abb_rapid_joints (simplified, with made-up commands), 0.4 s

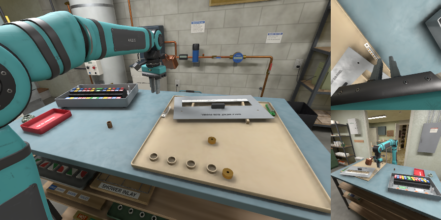R joints -18 5 90 0 85 16, 683 203 995, 0 0 -100, -3 100 1, 19. Base. Camera 191 -280 1268, 66 57 -49, 63 -78 -6
MoveAbsJ [-18.0,5.5,89.8,0.3,84.6,16.0], v10, fine, tool0;
g_MoveTo 18.9;
Set_base [0.0,0.0,0.0];

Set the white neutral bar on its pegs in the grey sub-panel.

MoveAbsJ [-13.3,4.5,94.0,-0.1,81.3,-5.3], v200, fine, tool0;
Set_base [0.1,0.1,0.0];
